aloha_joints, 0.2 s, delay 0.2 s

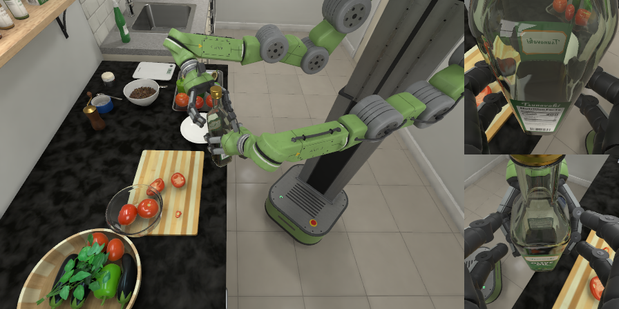R joints 33 26 71 4 122 -149 60, 585 -282 306, 18 84 -50, 98 -21 0, 78, tips 18 -47 146, 18 47 146, -18 47 146, -18 -47 146. L joints -24 43 34 17 85 -96 41, 589 -258 236, -14 -83 -54, -99 17 0, 54, tips 18 35 146, 18 -35 146, -18 -35 146, -18 36 146. Torso joints 777. Camera 940 115 791, -46 -41 -79, -70 71 4
[-0.427, 0.752, 0.597, 0.296, 1.477, -1.673, 0.707, 0.43, 0.018, 0.035, 0.146, 0.018, -0.035, 0.146, -0.018, -0.035, 0.146, -0.018, 0.036, 0.146, 0.574, 0.448, 1.236, 0.068, 2.134, -2.600, 1.041, 0.62, 0.018, -0.047, 0.146, 0.018, 0.047, 0.146, -0.018, 0.047, 0.146, -0.018, -0.047, 0.146, 0.777]

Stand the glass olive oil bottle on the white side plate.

[-0.436, 0.730, 0.621, 0.304, 1.467, -1.662, 0.721, 0.31, 0.018, 0.008, 0.137, 0.018, 0.004, 0.132, -0.018, 0.004, 0.131, -0.018, -0.004, 0.132, 0.741, 0.517, 1.241, 0.028, 2.093, -2.610, 1.079, 0.62, 0.018, -0.047, 0.146, 0.018, 0.047, 0.146, -0.018, 0.047, 0.146, -0.018, -0.048, 0.146, 0.777]
